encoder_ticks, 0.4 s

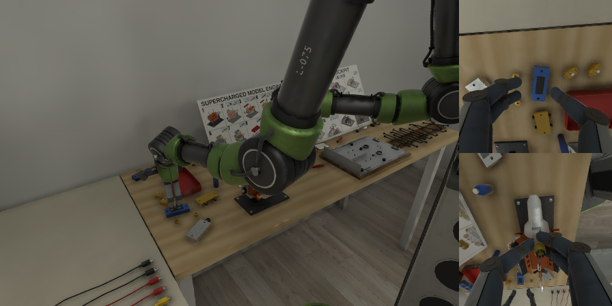R joints -22 -22 113 -23 -56 -127, 379 -122 909, 6 16 -98, -94 35 0, 3, tips 0 -9 145, 12 10 146, -12 12 146. L joints -6 9 72 21 -45 146, 568 141 842, 0 0 -100, 87 -49 0, 42, tips 0 30 145, 12 -29 146, -12 -29 147. Torso joints 782. Base. Camera -36 601 1421, 55 -68 -50, -79 -61 -3
1801,1794,3334,1782,1409,600,3,0,-9,145,12,10,146,-12,12,146,1978,2150,2863,2289,1536,3712,42,0,30,145,12,-29,146,-12,-29,147,782,0,0,2048

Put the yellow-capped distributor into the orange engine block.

1803,1834,3312,1797,1334,562,0,0,-7,144,12,7,145,-12,9,146,1978,2150,2863,2289,1536,3712,42,0,30,145,12,-28,146,-12,-29,147,782,0,0,2048
